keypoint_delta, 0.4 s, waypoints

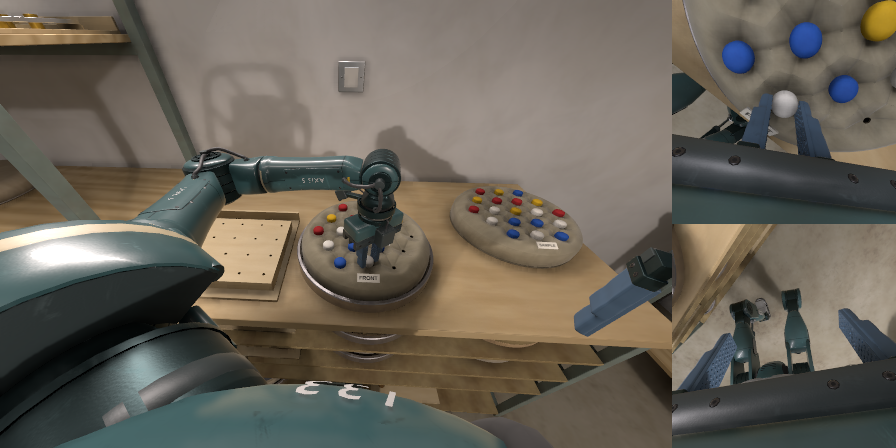R 288 206 68, 0 100 0, 80 0 -59, 110. L 72 379 332, -1 100 -1, 86 1 51, 26. Base. Head 36 40. Camera 478, 0 64 77, 100 0 0

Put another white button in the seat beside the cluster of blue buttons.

L500505500478501486522501512
